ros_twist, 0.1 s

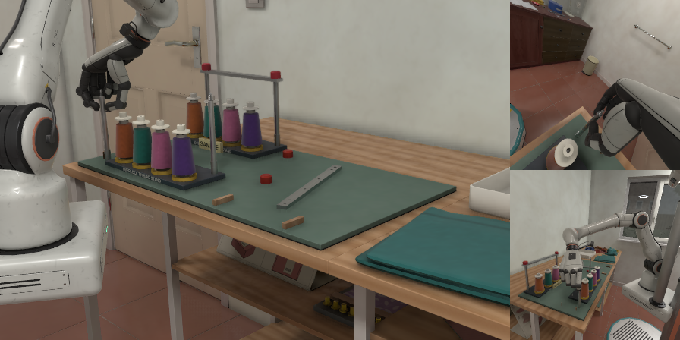R 174 563 138, -10 -10 -99, -85 53 3, 5, tips 25 48 155, 25 86 156, 9 61 105, -14 57 93, -30 55 84. Base. Camera 281 -1173 466, 15 95 -28, 99 -17 -3

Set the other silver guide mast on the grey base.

twist: {linear: {x: 0.000, y: 0.000, z: -0.005}, angular: {x: 0.00, y: 0.00, z: 0.00}}
gripper: {position: 0.001}
thumb: {thumb_x: 0.000, thumb_y: 0.000, thumb_z: 0.000}
index: {index_x: 0.000, index_y: -0.011, index_z: 0.000}
middle: {middle_x: 0.000, middle_y: 0.000, middle_z: 0.000}
ring: {ring_x: 0.000, ring_y: 0.000, ring_z: 0.000}
little: {little_x: 0.000, little_y: 0.000, little_z: 0.000}
cmd_vel: {linear: {x: 0.000, y: 0.000}, angular: {z: 0.00}}
